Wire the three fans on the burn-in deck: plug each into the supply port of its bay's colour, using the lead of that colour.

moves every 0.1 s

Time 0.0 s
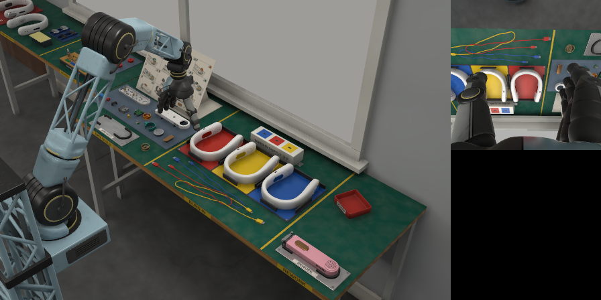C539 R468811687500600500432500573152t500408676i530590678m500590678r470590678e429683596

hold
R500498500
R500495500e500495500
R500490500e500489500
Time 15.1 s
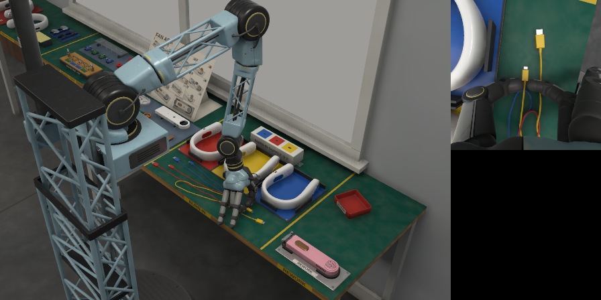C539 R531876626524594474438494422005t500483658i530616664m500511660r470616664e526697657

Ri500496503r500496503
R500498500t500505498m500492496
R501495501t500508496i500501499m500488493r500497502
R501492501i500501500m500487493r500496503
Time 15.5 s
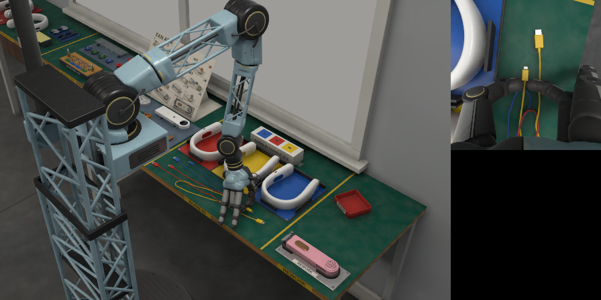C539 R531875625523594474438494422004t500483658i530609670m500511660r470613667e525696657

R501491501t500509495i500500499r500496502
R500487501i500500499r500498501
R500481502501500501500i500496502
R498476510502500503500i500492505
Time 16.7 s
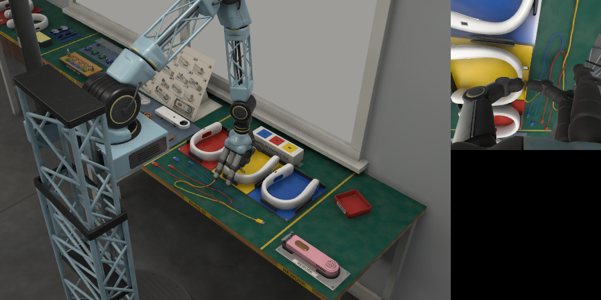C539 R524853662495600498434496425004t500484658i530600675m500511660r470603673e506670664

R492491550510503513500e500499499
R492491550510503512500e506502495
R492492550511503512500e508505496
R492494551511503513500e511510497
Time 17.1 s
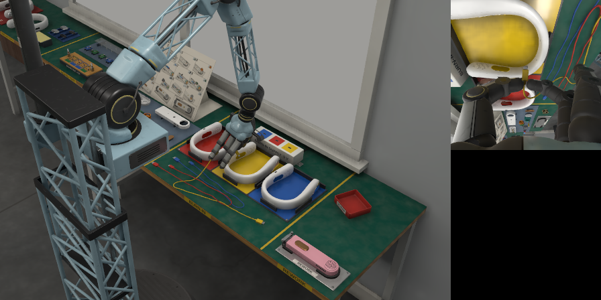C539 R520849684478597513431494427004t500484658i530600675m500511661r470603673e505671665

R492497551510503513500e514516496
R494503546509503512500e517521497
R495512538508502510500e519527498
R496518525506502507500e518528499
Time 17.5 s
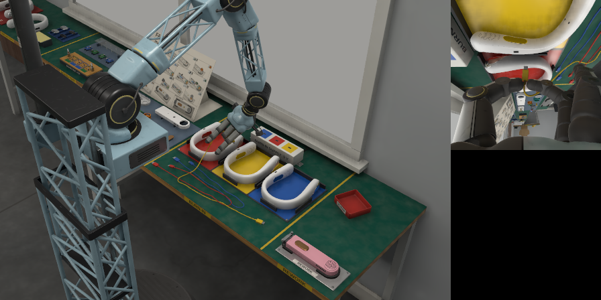C539 R517850704463589526430491429004t500484658i530600675m500511661r470603673e511679666

R498519511
R500514502502501501500
R500507500
hold
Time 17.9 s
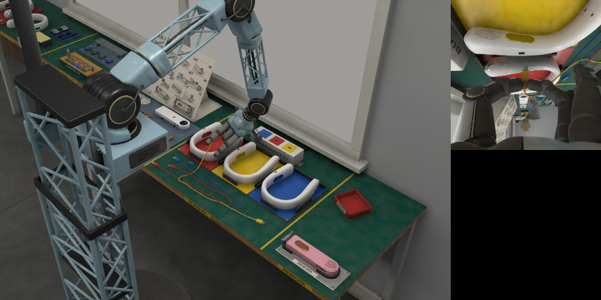C539 R516856707460587529430491430004t500484658i530600675m500511661r470603673e514685666

hold
hold
hold
hold
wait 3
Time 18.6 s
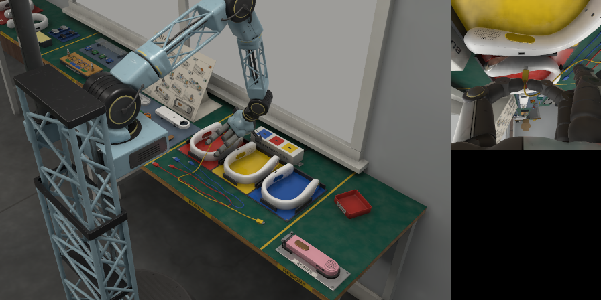C539 R516856707460587529429491430004t500484658i530600675m500511661r470603673e514685665

R501508502
R502515504
R502516504
R502512501
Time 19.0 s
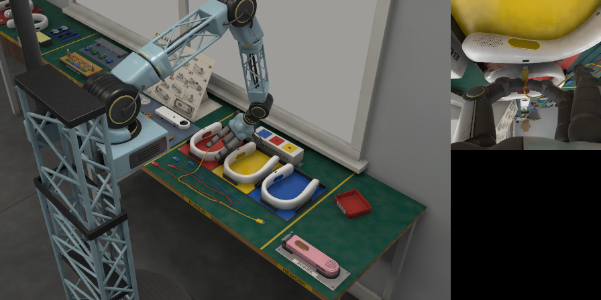C539 R517861709460587529430491430004t500484658i530600675m500511661r470603673e516690667

R502507497
R505502495500500499500
R505500495498499497500
R503499497496499496500
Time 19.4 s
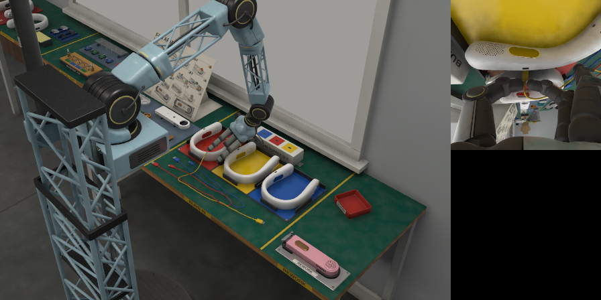C539 R519863707462589527430492429004t500484658i530600675m500511661r470603673e516691667

R501499499494500495500
R501500498493500493500
R501500498493499493500
R502500498493499493500
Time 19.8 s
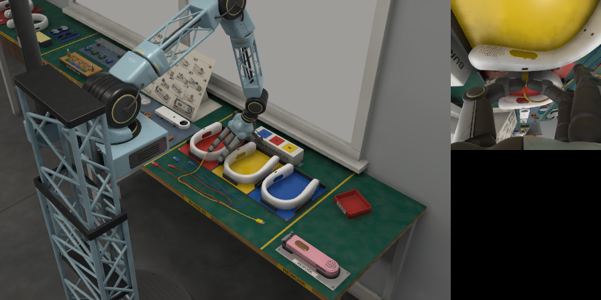C539 R520863706471594517430491430004t500484658i530600675m500511661r470603673e505688677

R501500499493499493500
R501500499493499492500
R501500499492499492500
R501500499492499493500
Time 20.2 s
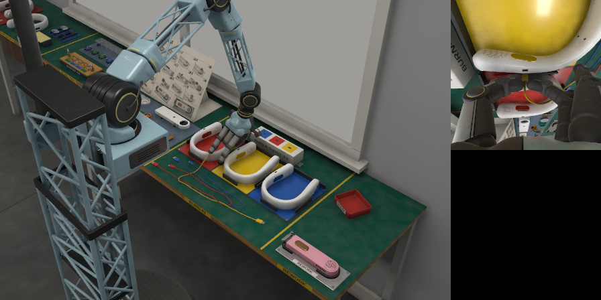C539 R520863705482598506430491430004t500484658i530600675m500511661r470603673e493687686

R501501499493499493500
R501501498493499493500
R501500498492499492500
R501501498492499492500
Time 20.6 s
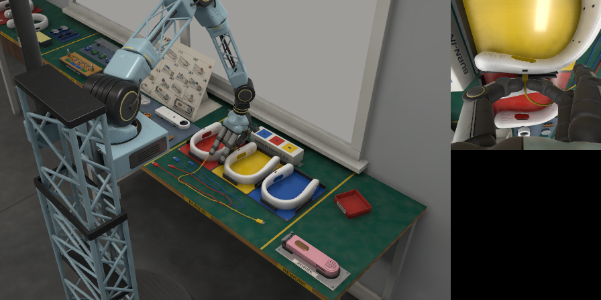C539 R521863705491600497430491429004t500484658i530600675m500511661r470603673e482688693

R500501498493499493500
R501501498494499494500
R502500499494499494500
R501500499495499494500
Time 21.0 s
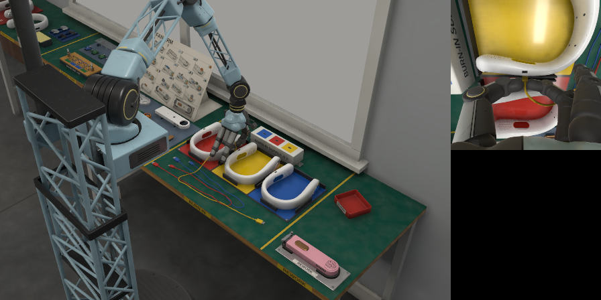C539 R522863704499599488430491429004t500484658i530600675m500511661r470603673e469692701

R500500500496500496500
R501500499497500497500
hold
hold
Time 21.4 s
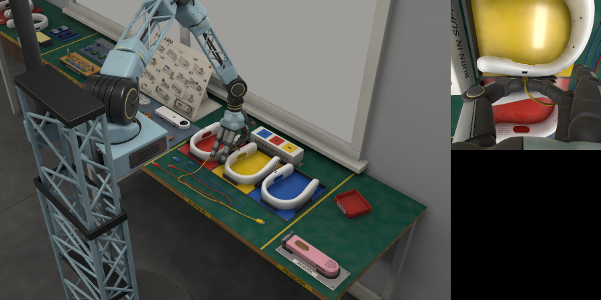C539 R522863704503599485430491429004t500484658i530600675m500511661r470603673e462695704

R500500500
hold
hold
hold
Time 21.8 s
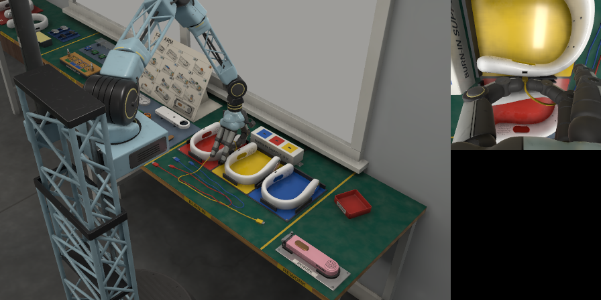C539 R522863704503599485430491429004t500484658i530600675m500511661r470603673e462695705

R498490501499500498500
R497481502498500496500
R499479499502499495500
R504484494506499495500e514471485
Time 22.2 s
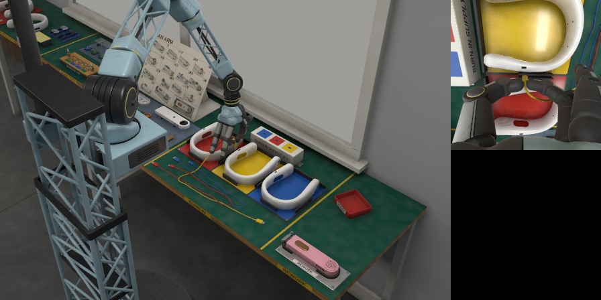C539 R521856704509599487430497429004t500484658i530600675m500511661r470603673e457690704

R508490491506500497500
R506495493505501499500
R502499497
hold
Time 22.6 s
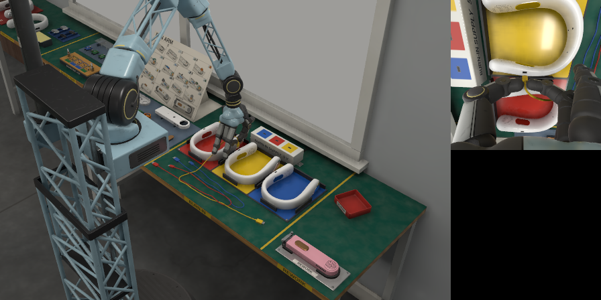C539 R524854701511599492429502429004t500484658i530600675m500511661r470603673e465682698

hold
hold
hold
hold
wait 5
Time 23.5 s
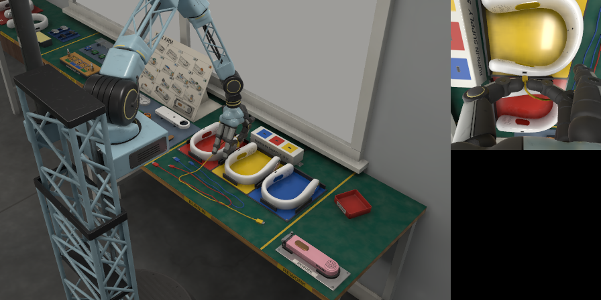C539 R524854701511599492429502429004t500484658i530600675m500511661r470603673e465682698

R501500499501500501500
R503500498502500502500
R505501496503500504500
R505501496503500505500
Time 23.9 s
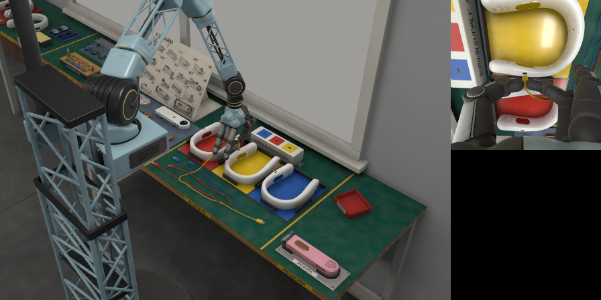C539 R525855701508600495429502429004t500484658i530600675m500511661r470603673e471681695

R504501498
R501502500501500501500
R499503501
R499502500
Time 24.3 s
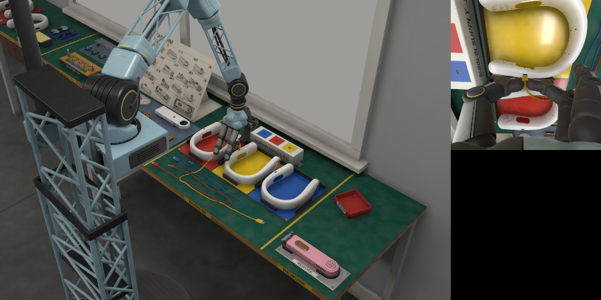C539 R525856701505600496429501429004t500484658i530600675m500511661r470603673e476680693

R500501500
R499501500
R499502500
R500502500
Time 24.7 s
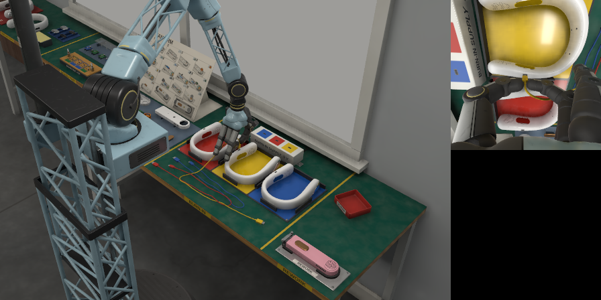C539 R525856701505600496429501429004t500484658i530600675m500511661r470603673e476681693

R500502500
hold
R499502500
R499502501
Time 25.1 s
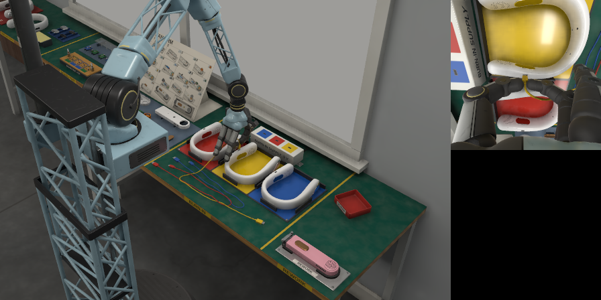C539 R525857701505600497429501429004t500484658i530600675m500511661r470603673e476681694

R500502501
R500500499
hold
hold
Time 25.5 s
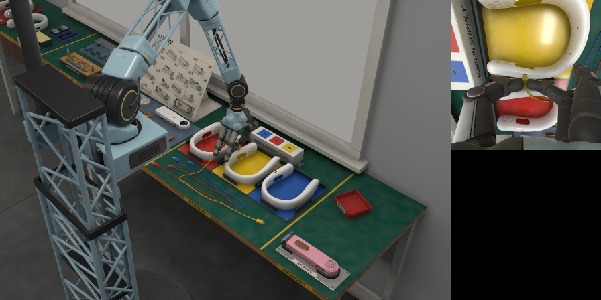C539 R525857701505600497429501429004t500484658i530600675m500511661r470603673e476681694

hold
hold
hold
R501501500t500510494m500484490r500505497
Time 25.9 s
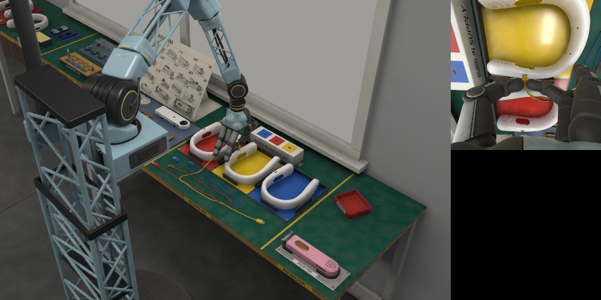C539 R525857701505600497429501429004t500484658i530600675m500511661r470603673e476681693

R501502500t500511494m500483489
R500504500
R500505500m500482489
R501505499
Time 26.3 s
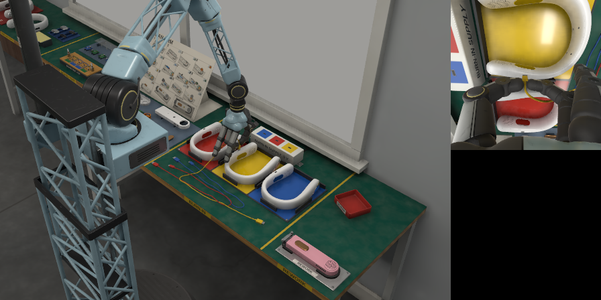C539 R525858701505600497429501429004t500484658i530600675m500511660r470608671e477682694

R501505499
R501505500
R501506500
R500507500
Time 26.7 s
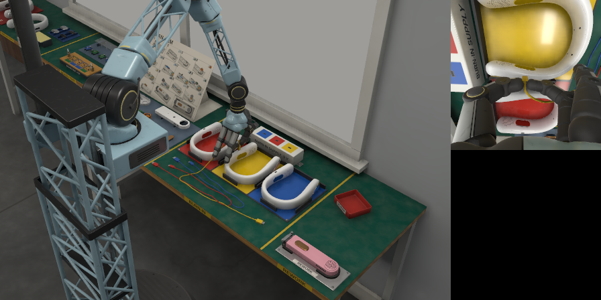C539 R525859701505600497429501429004t500484658i530600675m500511660r470608671e477683694

R500506500
R501506500
R501507500
hold
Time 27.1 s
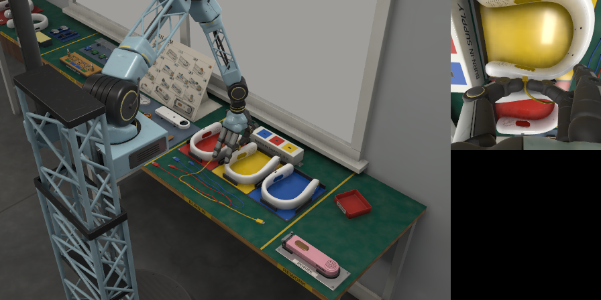C539 R525859701505600497429502429005t500484658i530600675m500512660r470608671e478683694

hold
Rt500512493m500480488
R501507500t500513493m500479488
R501508500
R501508499
R501509499
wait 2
R501507500t500507497m500488495
R500504500t500500501m500499500
R500502500t500499500m500500501
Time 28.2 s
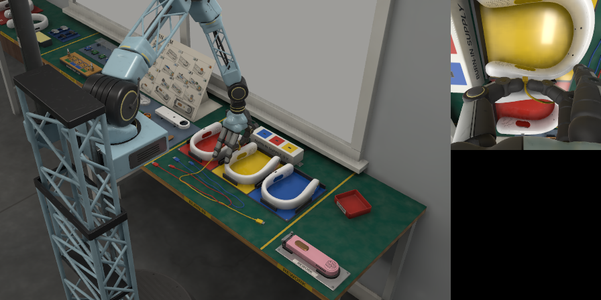C539 R525859701505600497429501429005t500484658i530600675m500512660r470608671e478683694

R500499500m500501500
R500489500t500498500
R499478500t500498500m500502500
R497465499t500495500i500508495m500506500r500506496
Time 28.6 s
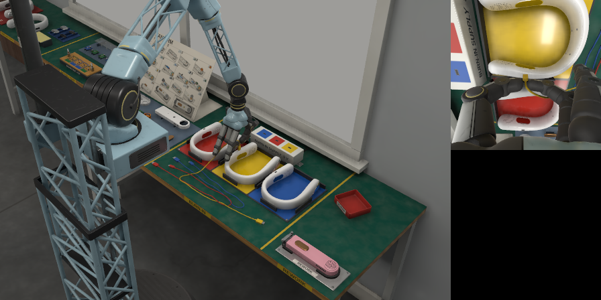C539 R525854701505600497429501429007t500482658i530600675m500513660r470608671e475680693

R492459497501500501500t500495500i500514491m500508500r500507495
R478462494503500504500i500515490
R463472490504500506500i500515489r500506496
R454484487505500507500i500512491m500501500r500505496e514469470
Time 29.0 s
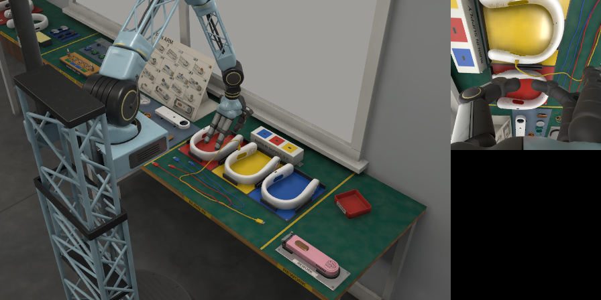C539 R516839698501600501429501430019t500478658i530615664m500520660r470614666e471663685

R449493487505500508500i500509493r500506495e526476467
R449498486505501509500r500508493e531484469
R451501486506501509500r500507494e530492474
R459504489505500508500e528499479
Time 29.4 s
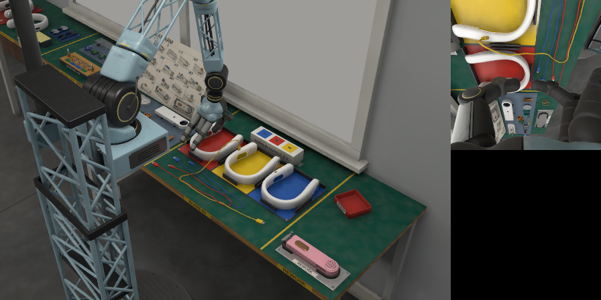C539 R494837692490599509428499430020t500477658i530624657m500521660r470622659e483655672

R468505492504500506500e527503482
R473505493503500505500r500501499e527505483
R474504493503500505500e526507485
R477505493503500505500
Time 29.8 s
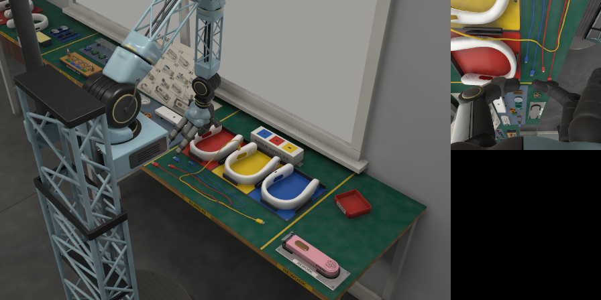C539 R481839689483598513429497430020t500477658i530624657m500521660r470624657e494657665

R481507494502500504500
R481508494502500504500
R481507495502500503500
R481508494502500503500
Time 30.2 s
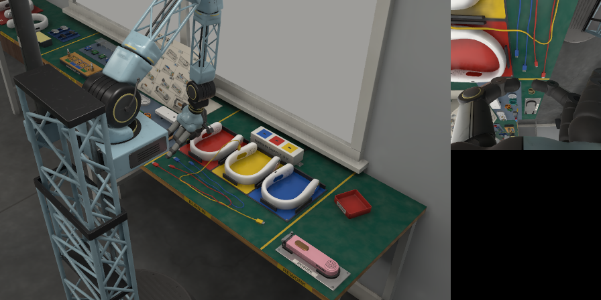C539 R472842687478596516429496430020t500477658i530624657m500521660r470625657e491660670

R476519493503501504500
R473533492503501504500
R479541494502500503500
R489541497
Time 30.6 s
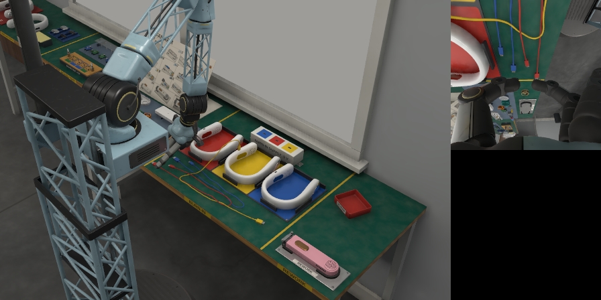C539 R462855684473594520429494430020t500477658i530624657m500521660r470625657e486675684

R497533499501500501500
R499524499
R500513499
hold
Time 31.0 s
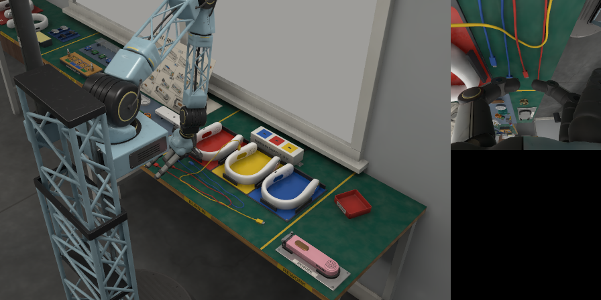C539 R461866684472594521429494430020t500477658i530624657m500521660r470625657e486687691

hold
hold
hold
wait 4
R499501501
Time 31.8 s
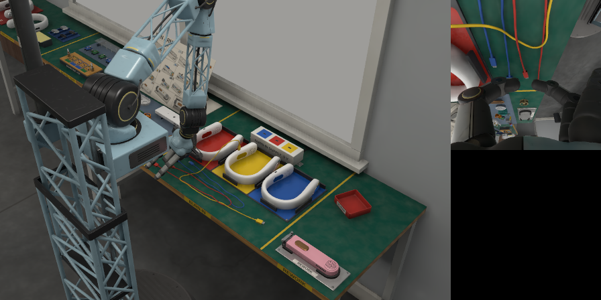C539 R461866684472594521429494430020t500477658i530624657m500521660r470625657e486687691

R499503501
R499504501
R499505501
R498505501
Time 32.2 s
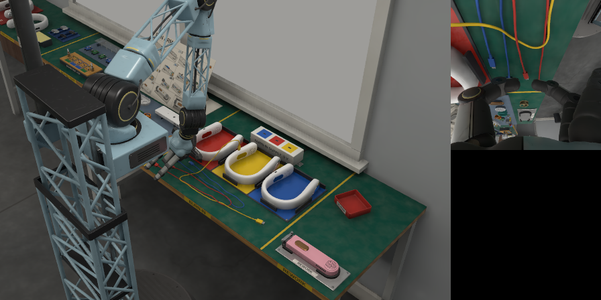C539 R460868684472594521429494430020t500477658i530624657m500521660r470625657e486689692

R498505501
R498505502
R499505501
R499504501
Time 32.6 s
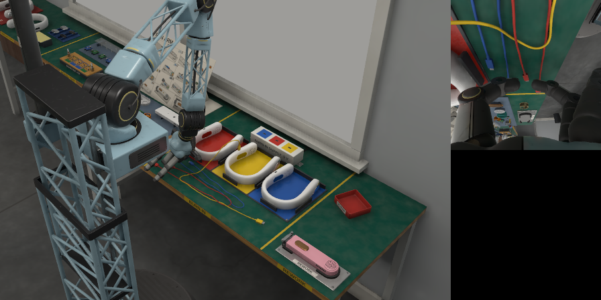C539 R460870685472594521429494430020t500477658i530624657m500521660r470625657e485691693

R498504501500499500500
R498505501
R498505501
R499505501
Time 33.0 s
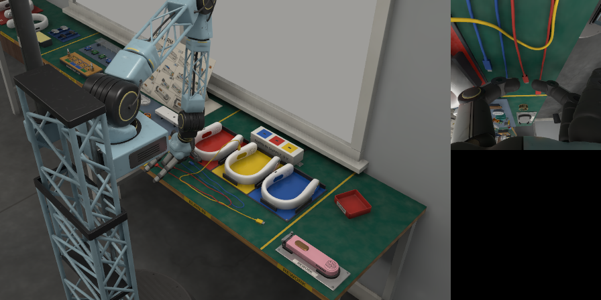C539 R459872686472594520429494429020t500477658i530624657m500521660r470625657e484693694

R499505502
R499505502
R499505501
R499505500
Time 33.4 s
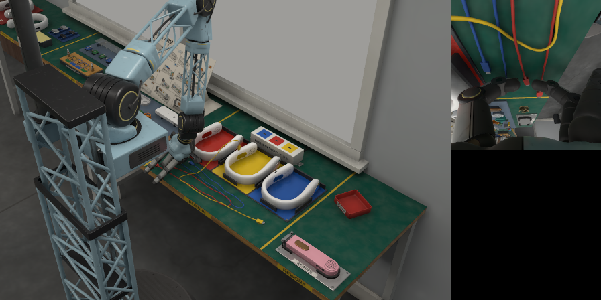C539 R458874686472594520429494429020t500477658i530624657m500521660r470625657e484696695

R499505500
R499504500e500505501
R500504500e502504500
R500503500e501504500
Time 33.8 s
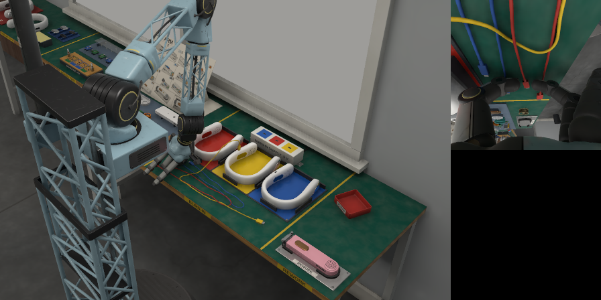C539 R458876686472594520429494429020t500477658i530624657m500521660r470625657e484698696

R500503500e500503501
R500503500e500504501
R500500500
hold
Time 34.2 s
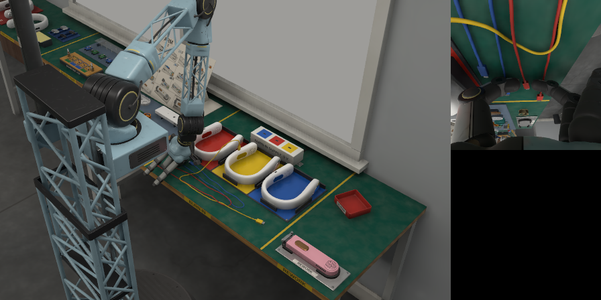C539 R458877686472594520429494429020t500477658i530624657m500521660r470625657e484699696

hold
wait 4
Rt500503500m500496500
R499500501t500505500m500495500
Rm500495500
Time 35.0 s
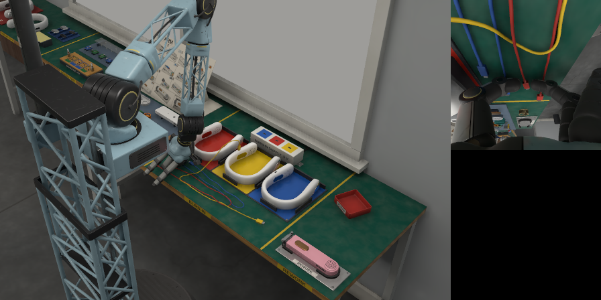C539 R458877686472594520429494429015t500479658i530624657m500518660r470625657e484699696

Rt500504500m500495500
Rt500503500m500495500
Rt500503500m500495500
Rt500504500m500495500
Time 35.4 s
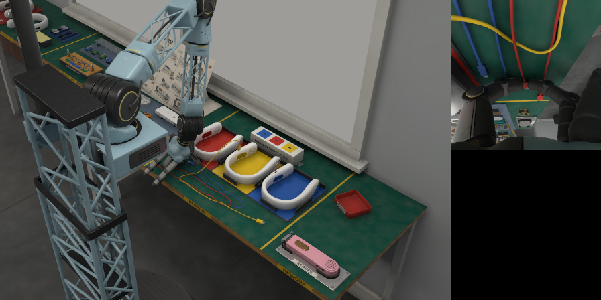C539 R458877687472594520429494429006t500483658i530624657m500513660r470625657e484698696

Rt500499500m500499500
Rt500502499i500498501m500496498r500497503
Rt500503498i500494505m500494497r500493506
Ri500492507m500494497r500493506
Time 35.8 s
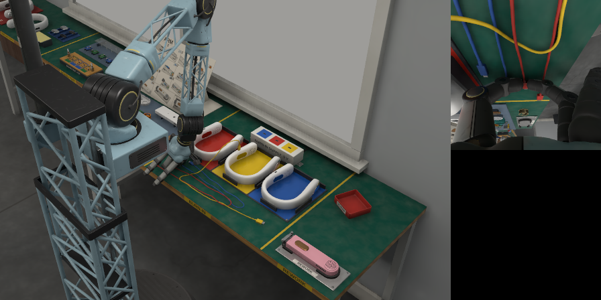C539 R458876687472594520429494429005t500483658i530620662m500512661r470622659e484698696

Ri500494505r500492506
Ri500496503r500492506
Rr500492506
R500498500t500506497m500491495r500492505
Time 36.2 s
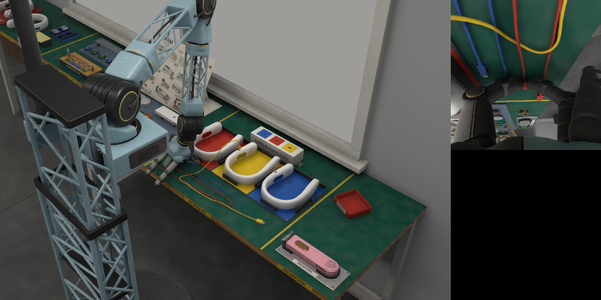C539 R458876686472594520429494429005t500483658i530613667m500511660r470612667e484698696

R500494500t500508496i500498501m500487493r500493504
R500491499i500497502r500494504
R500491499t500509495i500495503r500492504
R500487500i500494504r500493504
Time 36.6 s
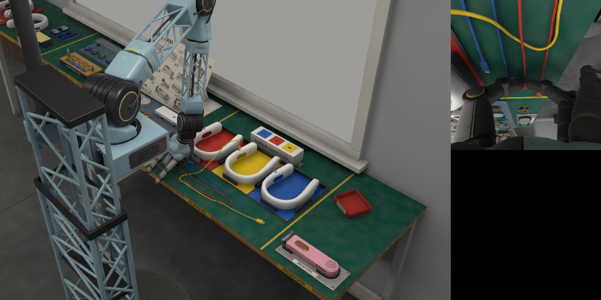C539 R458873686472594520429494430004t500483658i530608670m500511660r470602673e484693695

R500481500i500494503m500487492
R500471500i500495503r500495502
R501462501
R504456504498499499500i500495502
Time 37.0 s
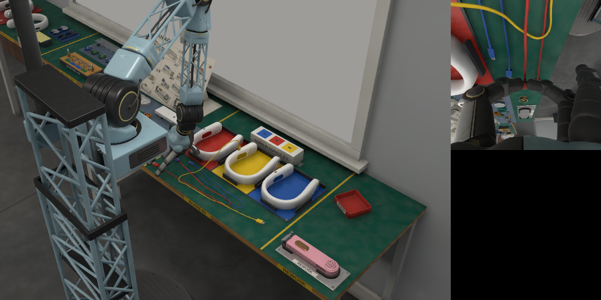C539 R458861687472594521429494430004t500483658i530603673m500511660r470596676e483682690

R507454507496499497500i500497501r500498501e502446467
R507463509495499497500i500497501
R507479508496499498500i500496502
R507490507497499498500
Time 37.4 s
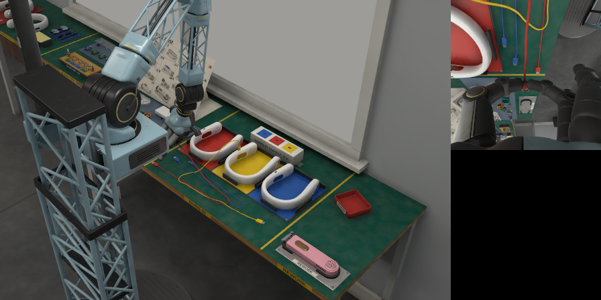C539 R461846690476596515430493429004t500483658i530599675m500511660r470595676e485664678

R505494507497500498500
R505494507497500498500e512495487
R506494506496499498500e524499480
R506494507497499498500e537503471
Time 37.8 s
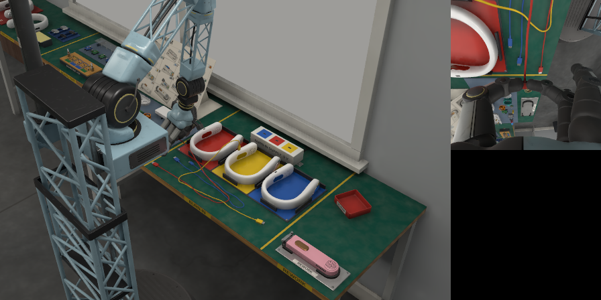C539 R463843692479597510430492429004t500483658i530596676m500511660r470594676e491662672

R508493508497500497500e540505468
R507492507497500498500e532506473
R509492511496499497500e525507480
R517493521492498493500e513507493
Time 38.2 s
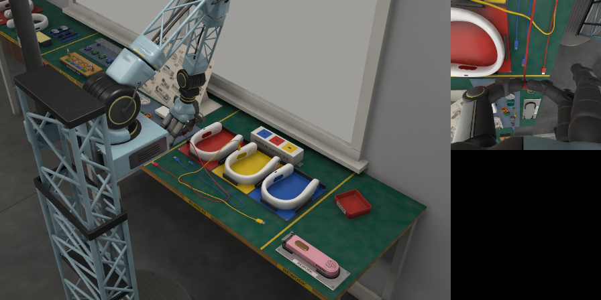C539 R467840696483598504431491429004t500483658i530596676m500511660r470594676e505664660

R525493528487498490500e499508508
R528495534484498488500
R531498539483498487500
R533503540482497486500
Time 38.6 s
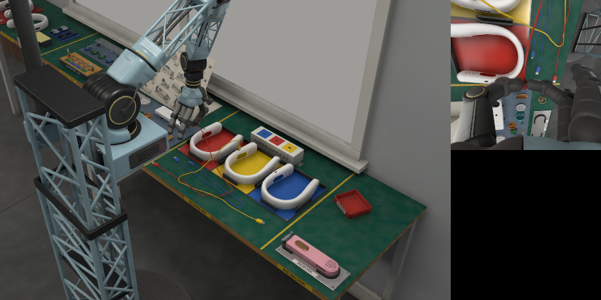C539 R480838709499598482431487429004t500483658i530596676m500511660r470594676e503670667

R533507541482497486500
R531515539483497486500
R529523534485497487500
R520531524489498490500
